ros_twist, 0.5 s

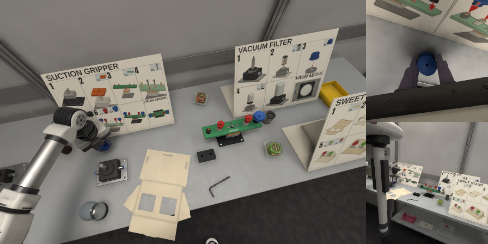R 670 233 24, -1 0 -100, 50 -87 -1, 32. Base. Camera 354 -57 655, 49 -7 -87, -21 -98 -4

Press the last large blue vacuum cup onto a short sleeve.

twist: {linear: {x: 0.001, y: -0.006, z: 0.042}, angular: {x: 0.00, y: 0.00, z: 0.01}}
gripper: {position: 0.019}
cmd_vel: {linear: {x: 0.000, y: 0.000}, angular: {z: 0.000}}
